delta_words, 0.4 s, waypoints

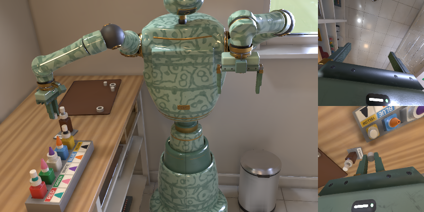R -473 680 1191, 0 100 0, -32 0 -95, 20. L 226 506 982, 0 100 0, 99 0 -12, 110. Base. Camera 1746, -3 49 87, 100 6 0

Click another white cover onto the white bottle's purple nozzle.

R right 21 up 10 near 155 ccw 10 close 20 L right 0 B500500500
